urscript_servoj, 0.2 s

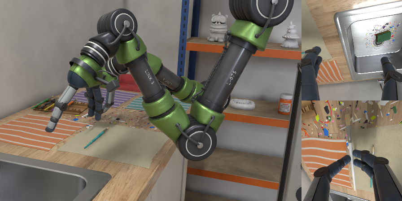R joints -43 22 101 146 76 36, 571 121 977, 29 5 -96, -96 -1 -29, 2, tips 0 -10 145, 12 10 147, -12 9 146. L joints 29 16 133 -24 -108 -143, 458 460 1064, 25 0 -97, 22 97 6, 126, tips 0 75 145, 12 -74 147, -12 -74 147. Torso joints 607. Base. Camera 68 1146 1330, 28 -92 -27, -95 -30 5
servoj([-0.7454, 0.3889, 1.7586, 2.5557, 1.3214, 0.6338]) # right
rq_move(250) # right
set_thumb([0.000, -0.010, 0.145]) # right
set_index([0.012, 0.010, 0.147]) # right
set_middle([-0.012, 0.009, 0.146]) # right
servoj([0.5052, 0.2868, 2.3287, -0.4211, -1.8836, -2.4981]) # left
rq_move(0) # left
set_thumb([0.000, 0.075, 0.145]) # left
set_index([0.012, -0.074, 0.147]) # left
set_middle([-0.012, -0.074, 0.147]) # left
set_torso([0.607])
set_base([0.000, 0.000, 0.0000])

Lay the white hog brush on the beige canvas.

servoj([-0.8467, 0.3821, 1.7566, 2.4806, 1.3629, 0.7422]) # right
rq_move(255) # right
set_thumb([0.000, -0.002, 0.141]) # right
set_index([0.012, 0.002, 0.144]) # right
set_middle([-0.012, 0.002, 0.144]) # right
set_base([0.000, 0.000, -0.0002])
